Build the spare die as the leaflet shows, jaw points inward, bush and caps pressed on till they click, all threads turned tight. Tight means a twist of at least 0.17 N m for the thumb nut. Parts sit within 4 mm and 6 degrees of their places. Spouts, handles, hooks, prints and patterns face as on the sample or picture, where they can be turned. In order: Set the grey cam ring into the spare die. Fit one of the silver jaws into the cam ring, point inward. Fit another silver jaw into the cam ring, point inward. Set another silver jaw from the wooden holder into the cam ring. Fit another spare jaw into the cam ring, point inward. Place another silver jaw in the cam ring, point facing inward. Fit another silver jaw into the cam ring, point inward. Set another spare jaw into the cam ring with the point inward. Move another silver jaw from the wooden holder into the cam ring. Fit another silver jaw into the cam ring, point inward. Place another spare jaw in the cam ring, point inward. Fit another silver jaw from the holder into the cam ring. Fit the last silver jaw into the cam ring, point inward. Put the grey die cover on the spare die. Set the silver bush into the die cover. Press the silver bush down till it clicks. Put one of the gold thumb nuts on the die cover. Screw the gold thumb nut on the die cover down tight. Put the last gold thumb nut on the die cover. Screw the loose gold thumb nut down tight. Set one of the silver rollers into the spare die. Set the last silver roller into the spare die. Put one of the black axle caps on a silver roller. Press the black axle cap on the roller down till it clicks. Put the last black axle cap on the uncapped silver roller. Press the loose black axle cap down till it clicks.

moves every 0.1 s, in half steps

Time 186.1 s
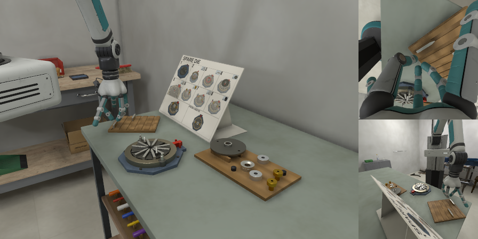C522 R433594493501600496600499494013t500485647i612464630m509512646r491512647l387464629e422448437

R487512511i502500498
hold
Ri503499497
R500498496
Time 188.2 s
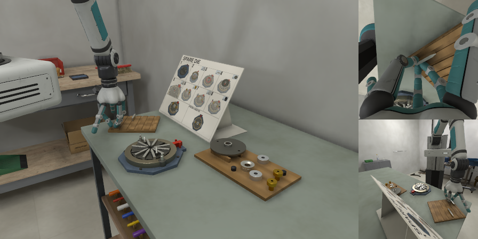C522 R431602495500600497600500494006t500489647i613463629m507509647r493508647l388464630e421454441

Rt500516491i492502507m492490492r509489492
Ri493503506l506502505
Ri493502506r508488492l506502505
Ri494502505l506502505
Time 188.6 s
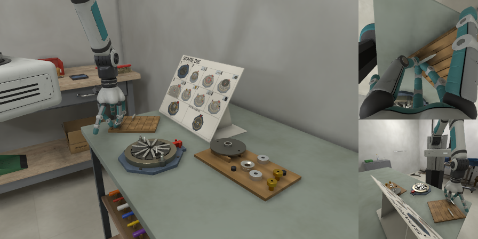C522 R431602495500600497600500494005t500490647i605466636m507509647r494508647l395466636e421454441

Ri494502505l506502504
Rt500514492i503499498l498499498
Ri503499498m494492495r505492495l498499498
Ri503499498
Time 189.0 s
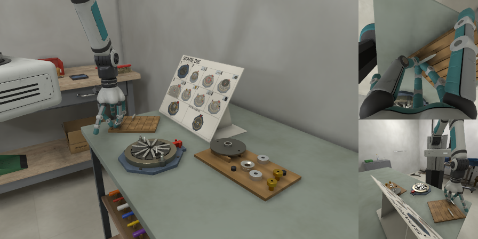C522 R431602495500600497600500494005t500491647i605466636m507509647r494509648l396466636e421454441

Ri503499498l497499497
Ri503499498m494492494l497499497
Rt500513492l496499497
Ri503499498m495493495r504493496l495498496
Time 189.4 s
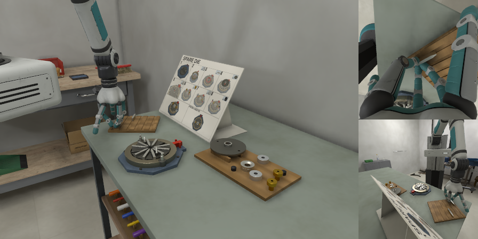C522 R431602495500600497600500494005t500491647i607465634m507509647r494509648l393465633e421454441

hold
hold
hold
R502482494
